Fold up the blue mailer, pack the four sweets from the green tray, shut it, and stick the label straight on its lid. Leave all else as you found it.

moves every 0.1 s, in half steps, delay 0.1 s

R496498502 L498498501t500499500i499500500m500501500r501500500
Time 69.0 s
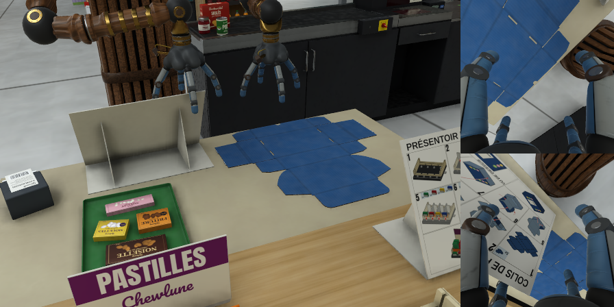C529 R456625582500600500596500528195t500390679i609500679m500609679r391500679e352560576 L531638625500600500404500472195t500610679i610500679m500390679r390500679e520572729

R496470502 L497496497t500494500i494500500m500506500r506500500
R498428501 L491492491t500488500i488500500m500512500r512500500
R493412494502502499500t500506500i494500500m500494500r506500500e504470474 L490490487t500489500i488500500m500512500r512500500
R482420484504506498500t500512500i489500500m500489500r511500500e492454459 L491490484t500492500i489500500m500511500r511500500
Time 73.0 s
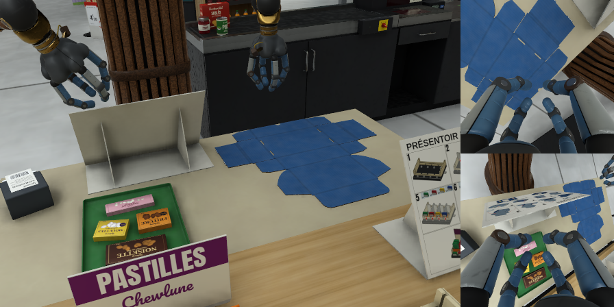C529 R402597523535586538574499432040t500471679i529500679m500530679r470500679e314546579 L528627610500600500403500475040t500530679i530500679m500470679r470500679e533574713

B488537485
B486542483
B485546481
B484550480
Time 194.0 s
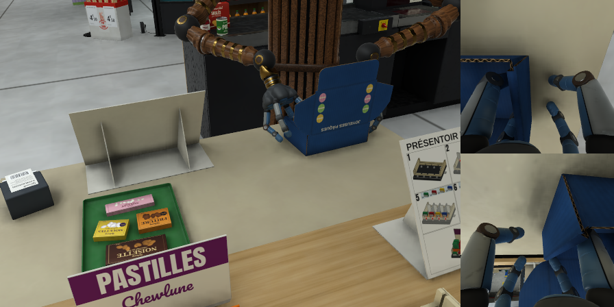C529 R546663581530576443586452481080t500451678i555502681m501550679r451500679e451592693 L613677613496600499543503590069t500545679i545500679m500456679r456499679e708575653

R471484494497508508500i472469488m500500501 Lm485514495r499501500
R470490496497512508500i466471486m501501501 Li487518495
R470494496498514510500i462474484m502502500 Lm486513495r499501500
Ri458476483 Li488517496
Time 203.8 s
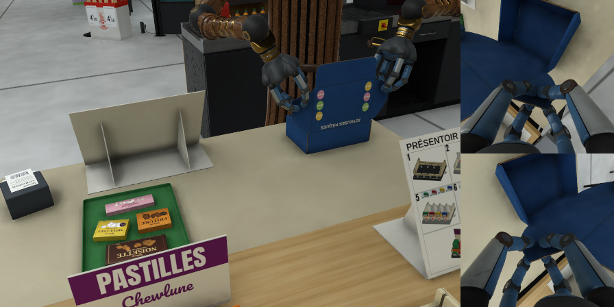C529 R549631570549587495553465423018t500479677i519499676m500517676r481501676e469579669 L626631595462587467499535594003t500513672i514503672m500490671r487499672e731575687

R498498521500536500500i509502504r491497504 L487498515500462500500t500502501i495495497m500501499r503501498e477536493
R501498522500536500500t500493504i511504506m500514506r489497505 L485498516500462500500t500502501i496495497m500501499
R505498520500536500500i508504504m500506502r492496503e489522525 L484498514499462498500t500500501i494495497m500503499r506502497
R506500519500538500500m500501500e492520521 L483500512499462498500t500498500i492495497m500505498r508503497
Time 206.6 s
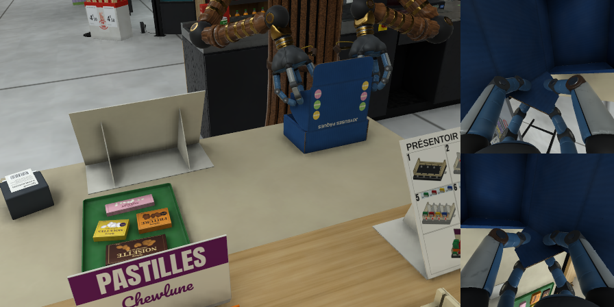C529 R552631579526587458473465411049t500465679i532502677m500534679r468499677e466597684 L617631600504587450426536557049t500535679i533500677m500466679r468501677e706601676

R488498492499462498500i516499501r485499500e482472489 L511498499501536502500i515499500r486501500
R487498491499462498500i508500501r491500501 L513498499500536500500i509500501r491500501
R490498492500464500500i497500502r502501502 L513498499500538500500i501500502r501499502
R486484493500464500500i492500501r507502502 L517486503501538502500i493501502r505498502
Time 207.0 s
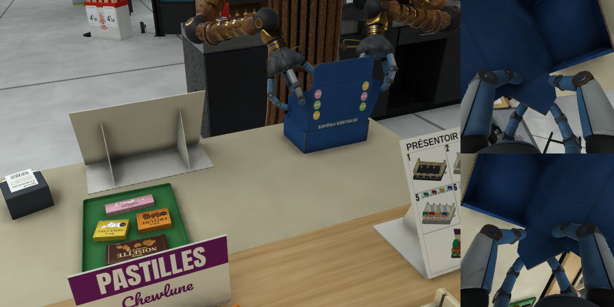C529 R550631577536587465496464407069t500455679i553500677m500544679r449498676e462592682 L619631600491586450442536573069t500544679i553499677m500456679r450502676e717593682

R475466498502464499500r508501502 L523466512501536502500i491501501r507499501
R465450501502464499500i495499500 L526448519501536502500
R461440502500464500500 L529440524501538502500i496500500e550428523
R470452503499474498500 L522452519500528500500e538442516
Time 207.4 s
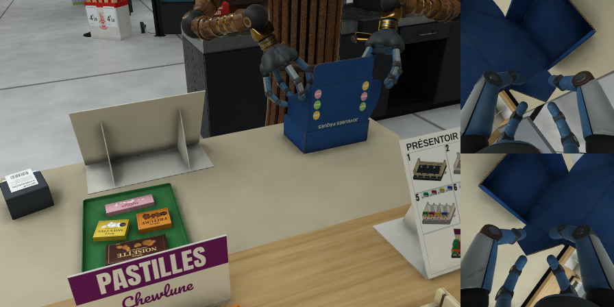C529 R546625576545587479525465410070t500455679i546500678m500544679r454500679e460585679 L624625601476587456468536588070t500545679i547500679m500455679r454500678e727582688

R486478502 L509476509
R496496502502498499500
hold
hold
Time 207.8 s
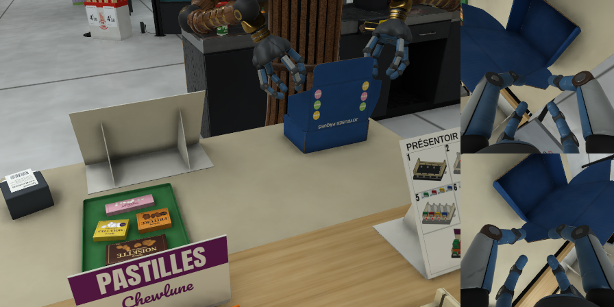C529 R542619577548586484536464414070t500455679i545500678m500545679r455500679e458580677 L627619604471586459479536591070t500545679i545500679m500455679r455500678e732574691

hold
hold
R495500504
L499496503
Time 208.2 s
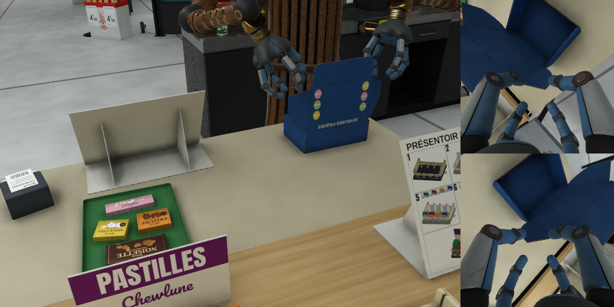C529 R542619576548586484536465414070t500455679i545500678m500545679r455500679e458580677 L627619604471587459479536591070t500545679i545500679m500455679r455500678e732574691

hold
hold
hold
R500496504e492480493
Re481462491
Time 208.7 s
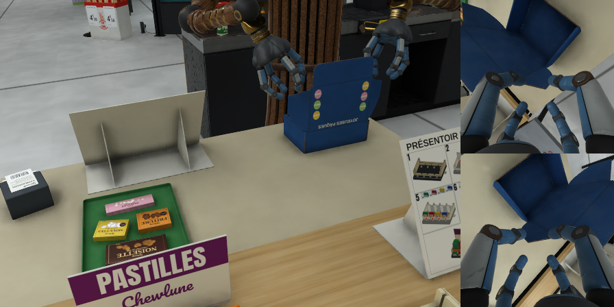C529 R542619576548586484536465414070t500455679i545500678m500545679r455500679e458580677 L627619604471587459479536591070t500545679i545500679m500455679r455500678e732574691

Re478454490
R499498503e480452489
Re482450489
Re483450488
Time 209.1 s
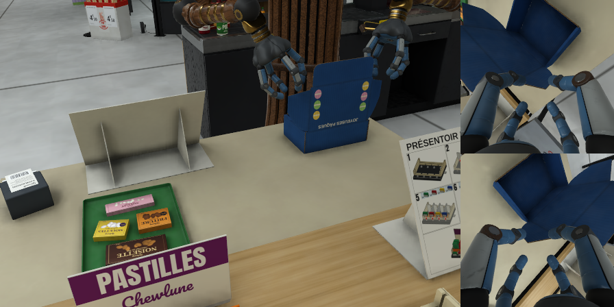C529 R542619577548586484536465414070t500455679i545500678m500545679r455500679e453571675 L627619604471587459479536591070t500545679i545500679m500455679r455500678e732574691

Re486450489
R497498503
Re499486494
hold
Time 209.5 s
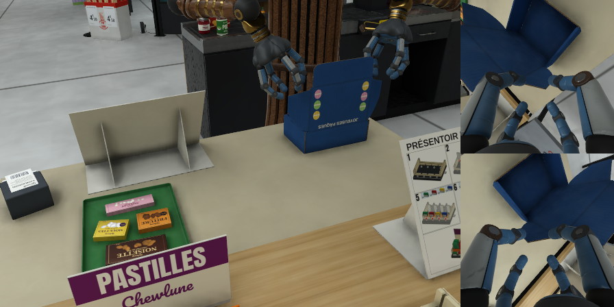C529 R542619576548586484536464414070t500455679i545500678m500545679r455500679e449561674 L627619604471587459479536591070t500545679i545500679m500455679r455500678e732574691

hold
hold
hold
R461476520t500496500i504500501m500504500r496500500 L515496509498514495500t500496500i496500500m500504500r503500501
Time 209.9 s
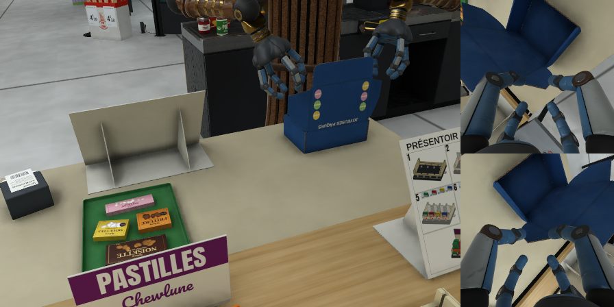C529 R542619577548586484536465414070t500455679i545500678m500545679r455500679e449560674 L627619604471587459479536591070t500545679i545500679m500455679r455500678e732574691

R421456538t500490500i509500501m500510500r490500500 L532494512492528488500t500495500i495500500m500505500r504500501
R403454547501506502500t500487500i513500500m500514500r487500500e440476552 L539492513491532484500t500495500m500505500r504500500
R405466552504510505500 L537492514492532486500t500495500i495500500m500505500r506500500
R405476552508516507500m500506500 L540494510492530486500t500495500i495500500m500505500r506500500
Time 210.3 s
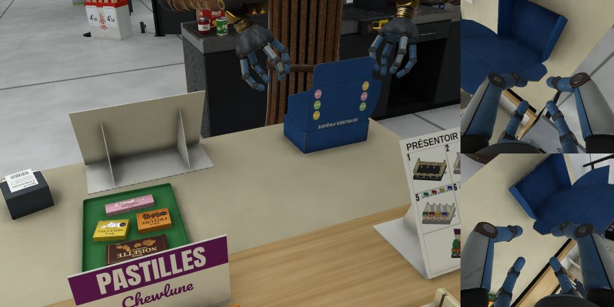C529 R526611584546587483533465412092t500444679i555500679m500555679r445500679e439558683 L634618606471587460500542591060t500539679i540500679m500460679r459500679e737568695

R405486552510522508500e452480555 L539496509492530486500t500495500i495500500m500505500r505500500
R405490552512526508500e453476557 L535496508492532486500t500495500i495500500m500505500r506500500
R404492555512526508500e456478558 L532496507492532486500t500495500i495500500m500505500r506500500e515452513
R402492556513526509500e460476558 L527498507492530486500t500495500i495500500m500505500r506500500e513454509
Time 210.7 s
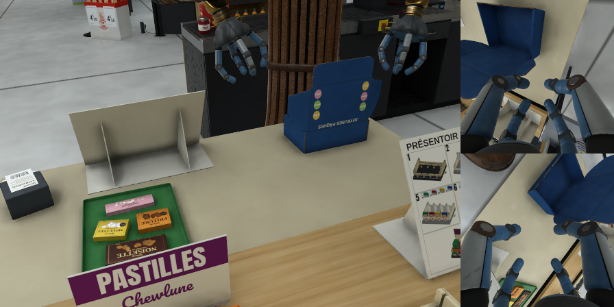C529 R505609595538591482519473406098t500441679i559500679m500559679r442500679e427553696 L642617607470587462527546585047t500533679i535500679m500466679r466500679e742558702

R402492556513526509500e465478558 L525498506492530486500t500495500i495500500m500505500r506500500
R402492556511524510500e468478556 L520500504491530484500t500495500i495500500m500505500r506500500
R402492556511526510500e469472558 L517504503491530484500t500495500i495500500m500505500r506500500
R404492555513526509500e474474554 L514504502492530486500t500495500i495500500m500505500r506500500
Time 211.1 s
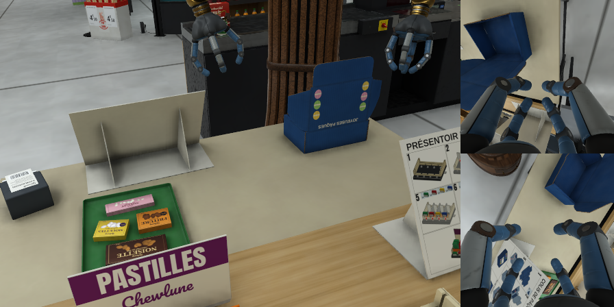C529 R483607607528594483502481402098t500441679i559500679m500559679r442500679e418549711 L647617608471588462551547572035t500526679i529500679m500472679r473500679e745549705

R404492555513526509500e476470553 L514504502493530485500t500495500i495500500m500506500r506500500
R404492555511526510500 L514504502492532486500t500495500i495500500m500506500r506500500
R404492555511526510500 L514504502492532486500t500494500i495500500m500506500r507500500
R406490554511524510500e485472549 L514504502492530486500t500494500i494500500m500506500r507500500
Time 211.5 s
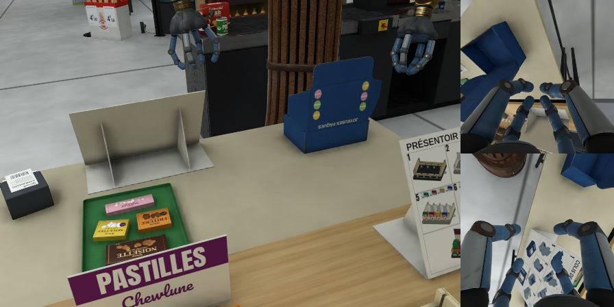C529 R462606619518597486483489402098t500441679i559500679m500559679r442500679e412543725 L651619608472589464571545554022t500520679i523500679m500478679r479500680e746542705

R406490554511524510500e487470548 L512504501492530486500t500494500i494500500m500506500r507500499
R405492552511526510500e489470543 L513504500491530484500t500494500i494500500m500506500r507500499
R405494552513526509500e490474542 L514506502491530484500t500494499i494500499m500507499r507500499
R407492551510526508500e493478538 L513504500492532486500t500494499i494500499m500507499r506500499
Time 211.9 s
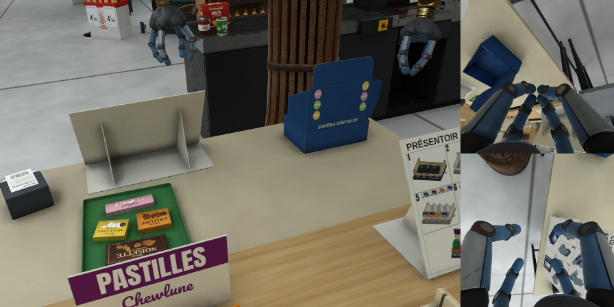C529 R440604631509599491464495407098t500441679i559500679m500559679r442500679e409537737 L654620608473589464586539532008t500513680i516500679m500485680r487500679e746536704

R408490553511526510500e494472536 L513502500492532486500t500494499i494500499m500507499r506500499
R406492554511526510500e496476530 L514504502492530486500i495500500m500507499r506500499
R413492551510524508500e497480528 L514504502492528488500t500495499i494500500
R448494530507514506500 L508502503494518492500i493500499
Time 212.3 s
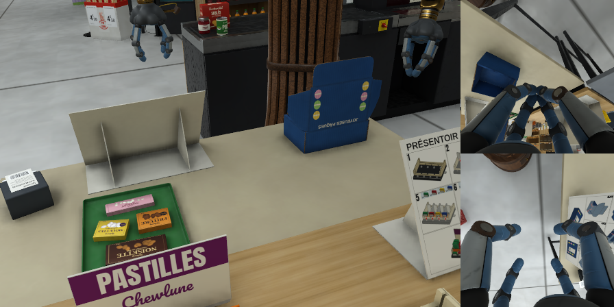C529 R419602642502600498446499416098t500441679i559500679m500559679r442500679e408532747 L657621608474590465595530508003t500510681i513500680m500488681r489499681e746530704

R485498511 L503502503t500493496i493500496m500509495r510501495
Lt500493497m500509496r509501496
Lt500494497r508500496
Lt500493496i492500496m500510495r509500495
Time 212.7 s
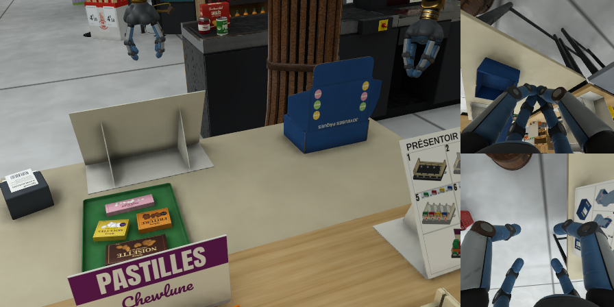C529 R415602645500600500443500418098t500441679i559500679m500559679r442500679e407530749 L657622608475590464596528502002t500510681i512500680m500489681r489499682e746528703

Lt500494496i493500496m500509495r508500495
R503498501
Li492500496m500509495r509499495
hold
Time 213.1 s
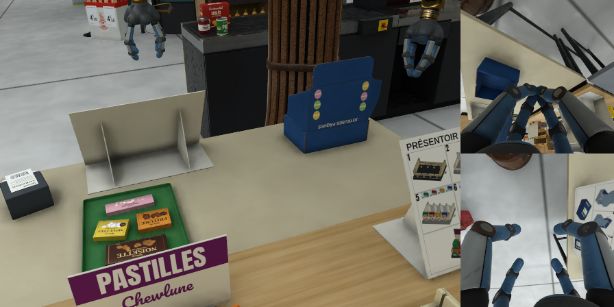C529 R415602645500600501443500418098t500441679i559500679m500559679r442500679e407530749 L657622608475590464596528502001t500510680i512500680m500489681r489499681e746528703

hold
Lm501509495r508499495 B500499501
B501495504
B502489509
Lt500495497m501508495 B502483514
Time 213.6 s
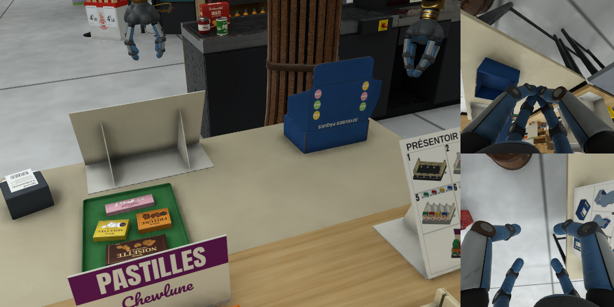C529 R415602643500600500444500417098t500441679i559500679m500559679r442500679e407530748 L658622609475590464596528503001t500510680i512500680m501489681r489499681e746528704

Li493501496r508499496 B503477519
B504471523
Lt500495497 B505466528
B506462532
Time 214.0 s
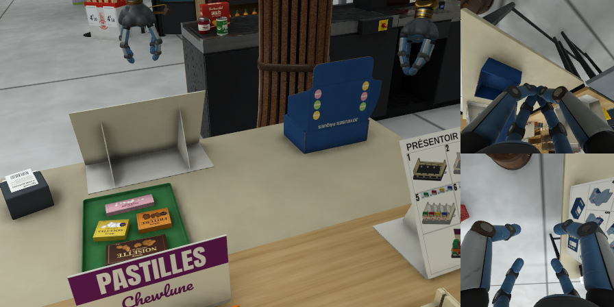C529 R411602634500600500449500414098t500441679i559500679m500559679r442500679e398530739 L656622615477590463595528509001t500510680i512500680m501489680r489499681e739528714

Lm501508496r507500496 B507457535
B507453539
B508449543
Li494500496m502508496 B509445546
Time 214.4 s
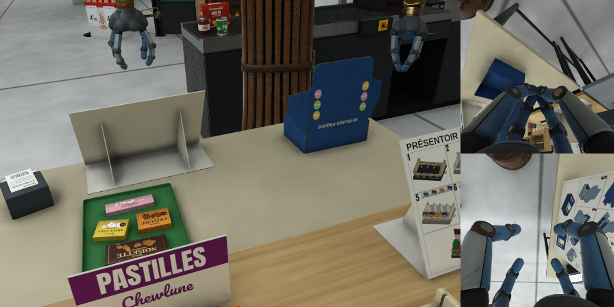C529 R408602619500600500458500409098t500441679i559500679m500559679r442500679e382530720 L653622624481590461594528519001t500510680i512500680m501489680r489499680e724528733

Lt500496497 B510441548
Lm502507496 B510439550
Lm501507496 B511437552
Lr506499496 B512435554
